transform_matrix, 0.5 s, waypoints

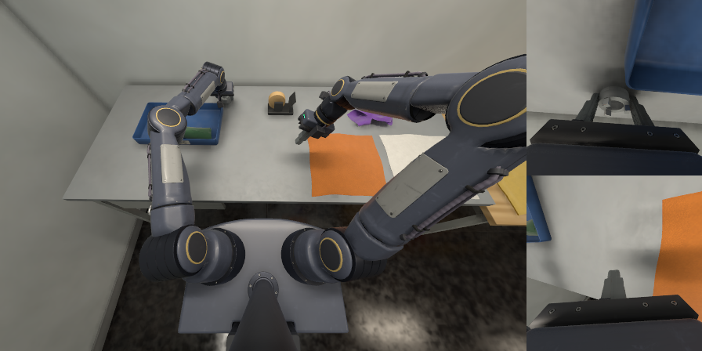R 447 -134 964, 0 43 -90, -1 -90 -43, 0. L 794 190 870, 49 0 -87, 0 100 0, 55. Base. Head 0 63. Camera 37 0 1489, 45 0 -89, 0 -100 0
right matrix: 1.000 -0.006 0.002 0.447 -0.006 -0.904 0.427 -0.134 0.000 -0.427 -0.904 0.964; gripper: 0.000
left matrix: -0.874 0.005 0.486 0.794 0.007 1.000 0.002 0.190 -0.486 0.005 -0.874 0.870; gripper: 0.055
base: 0.000 0.000 0.000
head: -0.002 1.100

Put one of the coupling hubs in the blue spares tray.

left matrix: -0.875 0.005 0.484 0.793 0.007 1.000 0.001 0.190 -0.484 0.004 -0.875 0.890; gripper: 0.045
